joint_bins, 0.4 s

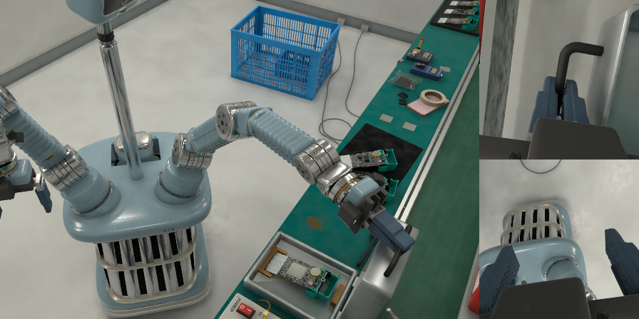R joints -22 9 2 71 -20 108 19, 425 -202 170, 0 0 -100, 0 -100 0, 94. L joints 1 28 -16 45 -29 19 -72, 744 503 281, 91 39 -11, -9 -7 -99, 10. Torso joints 250. Camera 1104 127 894, -70 16 -69, 21 98 1

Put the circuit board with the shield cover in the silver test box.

128 127 128 129 128 128 128 255 113 118 116 144 120 130 140 0 128
